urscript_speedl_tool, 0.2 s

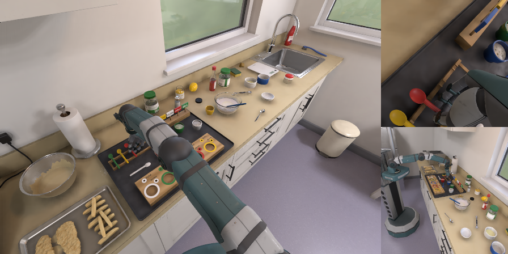R -292 718 565, -46 80 -39, 61 60 52, 4, tips 15 37 125, 25 55 126, 7 57 125. Base. Head -2 44. Camera 752, 0 70 71, 100 0 0

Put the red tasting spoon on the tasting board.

speedl(in_tool([0.001, -0.026, -0.044, 0.00, 0.00, 0.00]), a=5)
rq_move(255)
set_thumb([0.000, 0.000, 0.000])
set_index([0.000, 0.000, 0.000])
set_middle([0.000, 0.000, 0.000])
set_base([0.000, 0.000, 0.00])
set_head([0.00, 0.00])
